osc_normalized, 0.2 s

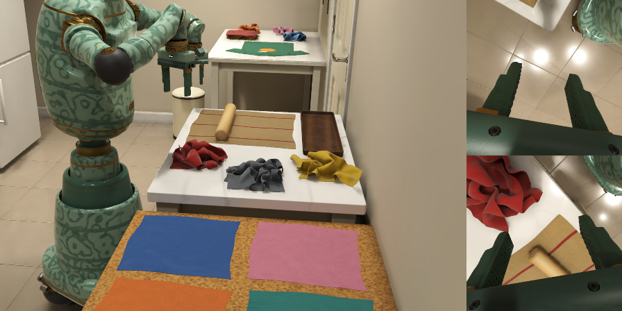R 369 -248 1024, 0 -1 -100, -86 52 -1, 72. L 346 218 930, 0 1 -100, -96 -26 0, 48. Base. Camera 663 -1793 1461, -7 92 -38, 100 8 2

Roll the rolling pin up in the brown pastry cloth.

[0.029, 0.183, -0.125, 0.001, 0.003, 0.146, -0.11, 0.060, -0.114, -0.022, -0.006, -0.012, -0.088, 0.18, 0.000, 0.000, 0.000]
